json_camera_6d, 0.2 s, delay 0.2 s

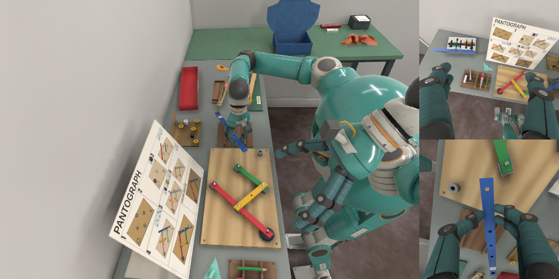R 114 3 1042, 7 74 67, -93 29 -23, 14, tips 0 -16 144, 12 15 147, -12 15 146. L 144 79 453, -63 56 53, -6 -72 69, 126, tips 0 75 145, 12 -74 147, -12 -74 147. Base. Camera 809, -6 -73 -68
{"right": {"position": [0.114, 0.003, 1.042], "rotation": [0.363, 0.612, -0.703, -0.929, 0.292, -0.226], "gripper": 0.014, "thumb": [0.000, -0.016, 0.144], "index": [0.012, 0.015, 0.147], "middle": [-0.012, 0.015, 0.146]}, "left": {"position": [0.144, 0.079, 0.453], "rotation": [-0.774, -0.408, -0.485, -0.057, -0.718, 0.694], "gripper": 0.126, "thumb": [0.000, 0.075, 0.145], "index": [0.012, -0.074, 0.147], "middle": [-0.012, -0.074, 0.147]}, "base": [0.000, 0.000, 0.000]}

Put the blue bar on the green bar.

{"right": {"position": [0.059, 0.069, 0.980], "rotation": [-0.494, 0.608, -0.621, -0.867, -0.297, 0.399], "gripper": 0.000, "thumb": [0.000, 0.008, 0.132], "index": [0.012, -0.006, 0.138], "middle": [-0.012, -0.003, 0.138]}, "left": {"position": [0.144, 0.079, 0.453], "rotation": [-0.774, -0.408, -0.485, -0.056, -0.719, 0.693], "gripper": 0.126, "thumb": [0.000, 0.075, 0.145], "index": [0.012, -0.074, 0.147], "middle": [-0.012, -0.074, 0.147]}, "base": [0.000, 0.000, 0.000]}
